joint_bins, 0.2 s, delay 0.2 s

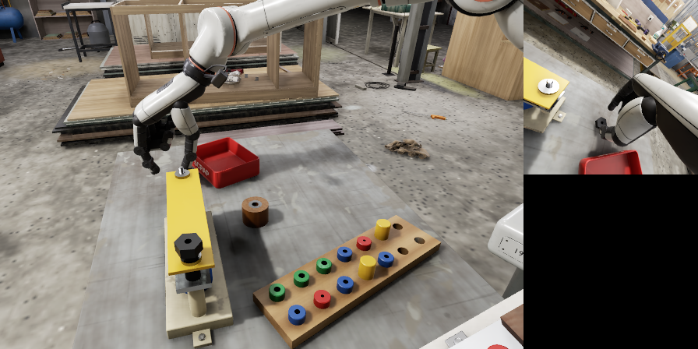R joints 52 48 61 12 46 -51, 618 -582 920, 0 0 -100, 90 -44 0, 25, tips 21 34 176, 22 99 178, 9 62 105, -14 57 94, -31 55 85. Torso joints 477. Base. Camera 815 68 1284, -48 -71 -52, -83 56 -1

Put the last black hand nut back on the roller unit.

128 128 128 128 128 128 48 128 128 128 128 128 128 128 128 128 128 128 128 128 128 128 128 128 128 128
